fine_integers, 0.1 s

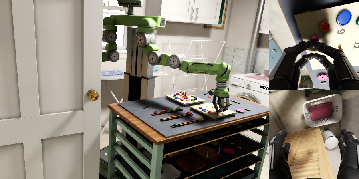R 476 -343 102, 0 0 -100, 49 87 1, 126, tips 18 -74 147, 18 74 147, -18 74 147, -18 -74 147. L 92 813 58, -10 8 -99, -49 -87 -2, 0, tips 18 4 145, 18 -7 145, -18 -5 147, -18 5 146. Base. Camera 1425 1238 522, -74 -62 -27, -65 76 6
47604,-34314,10219,7988,30355,75,12610,1842,-7394,14663,1842,7368,14672,-1842,7368,14672,-1842,-7381,14664,9187,81295,5820,-29818,7839,1886,0,1807,387,14490,1842,-680,14520,-1843,-539,14658,-1842,524,14645,0,0,0

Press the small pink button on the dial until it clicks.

47647,-34026,10351,7987,30357,21,12610,1842,-7381,14669,1842,7362,14675,-1842,7362,14674,-1842,-7366,14659,9268,81037,4981,-29988,7872,2088,0,1892,-711,14022,1842,1073,13739,-1842,1234,13739,-1842,-1236,13733,5,8,-3
